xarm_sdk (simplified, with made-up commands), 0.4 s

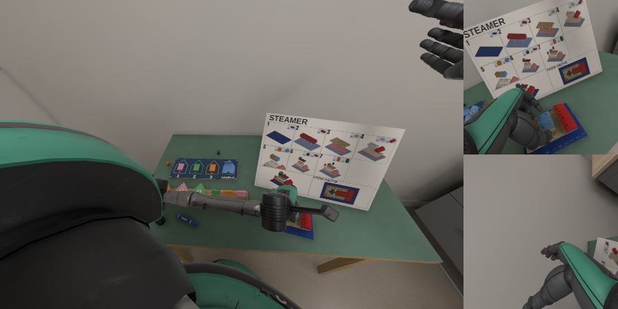R 553 -37 534, 58 80 15, 80 -53 -28, 96, tips 15 -12 123, 21 106 124, 4 106 125, -13 107 122, -28 104 102. L 372 13 81, 10 -33 -94, -95 -31 1, 26, tips 15 -18 125, 15 -75 125, 6 -43 74, -10 -41 65, -21 -39 59. Base. Head 34 44. Camera 97 46 578, 55 40 -73, 56 -83 -4
right.set_servo_cartesian([553.0, -36.7, 534.1, -62.1, -71.8, -62.6])
right.set_gripper_position(850)
right.move_thumb(15.0, -12.0, 123.1)
right.move_index(21.1, 105.6, 124.2)
right.move_middle(4.0, 106.3, 125.3)
right.move_ring(-12.5, 106.7, 121.6)
right.move_little(-28.1, 104.4, 102.2)
left.set_servo_cartesian([371.7, 13.1, 80.8, 179.3, -19.9, -71.6])
left.set_gripper_position(233)
left.move_thumb(14.9, -17.9, 124.8)
left.move_index(14.7, -75.2, 125.3)
left.move_middle(5.9, -43.1, 74.0)
left.move_ring(-10.1, -40.7, 64.7)
left.move_little(-21.2, -38.9, 59.0)
base.move(0.0, 0.0, 0.0)
head.move(34.1, 43.9)

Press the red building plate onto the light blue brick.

right.set_servo_cartesian([553.1, -36.8, 534.1, -62.1, -71.8, -62.6])
left.set_servo_cartesian([389.5, 57.2, 139.6, 179.2, -20.8, -72.8])
left.set_gripper_position(259)
left.move_thumb(14.9, -15.9, 124.8)
left.move_index(14.8, -77.2, 125.3)
left.move_middle(5.8, -43.5, 73.8)
left.move_ring(-10.2, -40.7, 65.4)
left.move_little(-20.7, -39.1, 59.3)
base.move(-0.1, 0.0, 0.0)
